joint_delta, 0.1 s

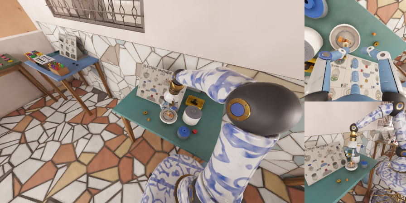R joints -7 17 23 105 1 54 -51, 449 224 996, 2 16 -99, 19 97 16, 33, tips 0 -25 147, 21 12 147, -21 12 147. Torso joints 506. Base. Camera 14 177 1528, 63 22 -75, 33 -94 0

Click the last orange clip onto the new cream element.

R419540486500454465644501i500500500m500500500 B500500500
